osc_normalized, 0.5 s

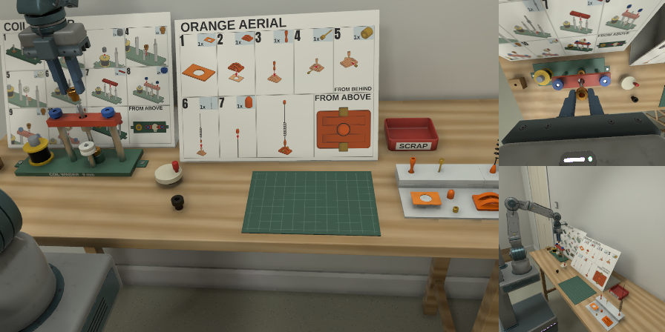R 429 1 194, 0 -1 -100, 0 -100 1, 22. Camera -341 -481 572, 79 15 -59, 12 -99 -9

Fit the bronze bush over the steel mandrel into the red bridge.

[0.020, 0.007, -0.044, 0.000, 0.000, 0.000, 0.99]
